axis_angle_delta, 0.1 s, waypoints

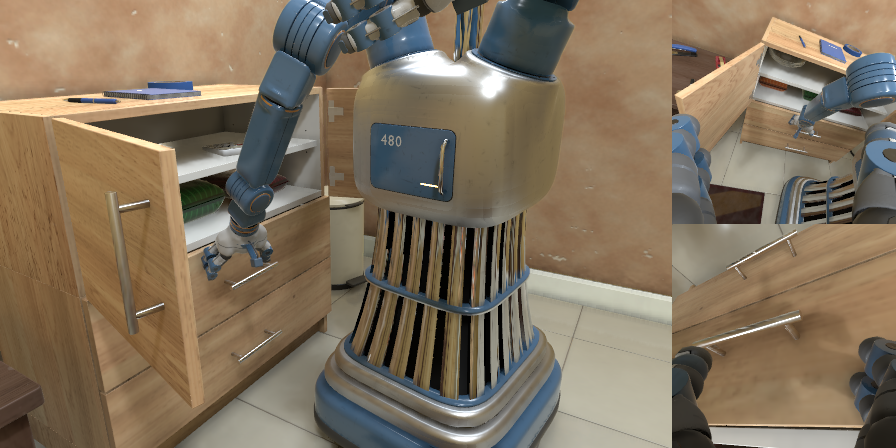R 334 -337 445, -17 -48 -86, 94 -34 0, 106, tips 0 -65 116, 15 64 117, -16 64 117. L 498 164 931, 9 -94 -32, -91 -22 37, 115, tips 0 72 116, 15 -71 117, -15 -71 117. Camera 945 495 877, -71 -63 -33, -66 75 -1

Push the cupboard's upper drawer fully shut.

right position: 0.0 -0.5 0.0; rotation: -0.41 -0.07 -0.91 0.6; gripper: 10.7; thumb: 0.0 -0.1 0.0; index: 0.0 0.1 0.0; middle: -0.2 0.2 0.0
left position: 0.0 -0.1 0.0
